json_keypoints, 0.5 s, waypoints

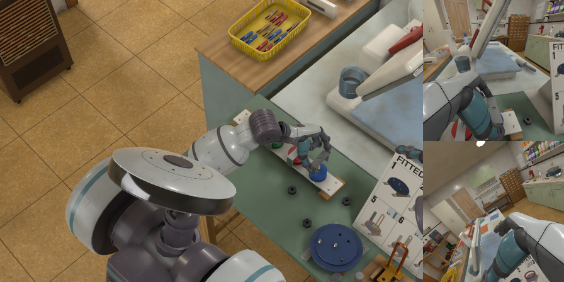R 619 -284 1386, 43 77 -47, 87 -50 -2, 119, tips 21 -14 152, 30 130 154, 6 130 155. L 689 43 920, 1 -51 -86, -100 -3 0, 45, tips 21 -12 153, 21 -100 155, 9 -56 79. Camera -258 -520 2547, 39 44 -81, 68 -73 -6
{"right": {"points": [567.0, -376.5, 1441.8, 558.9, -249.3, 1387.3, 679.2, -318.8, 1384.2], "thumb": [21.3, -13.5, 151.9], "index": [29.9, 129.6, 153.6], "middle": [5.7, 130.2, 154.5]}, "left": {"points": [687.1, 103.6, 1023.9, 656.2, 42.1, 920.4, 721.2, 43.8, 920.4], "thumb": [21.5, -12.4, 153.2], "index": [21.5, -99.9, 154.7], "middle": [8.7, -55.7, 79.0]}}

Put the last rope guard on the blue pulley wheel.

{"right": {"points": [566.4, -376.5, 1442.1, 558.2, -249.3, 1387.6, 678.6, -318.7, 1384.6], "thumb": [21.2, -13.5, 151.9]}, "left": {"points": [693.4, 103.4, 999.3, 666.3, 43.2, 896.1, 715.7, 41.1, 896.1], "thumb": [22.6, -31.4, 151.4], "index": [23.5, -81.0, 152.7], "middle": [8.8, -55.0, 79.5]}}
